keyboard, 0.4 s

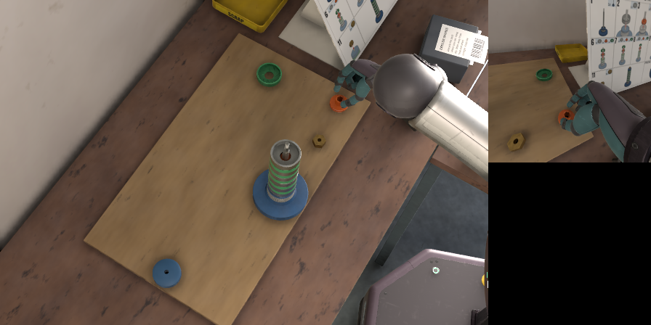R 233 1446 833, -48 86 -16, -31 0 95, 14, tips 15 26 125, 15 67 126, 7 43 74, -10 40 66, -22 39 60. Camera 1500, 1 91 42, 100 -1 0

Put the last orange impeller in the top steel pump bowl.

> f11 w1 q4 x14 thumb 0 5 0 index 1 -8 0
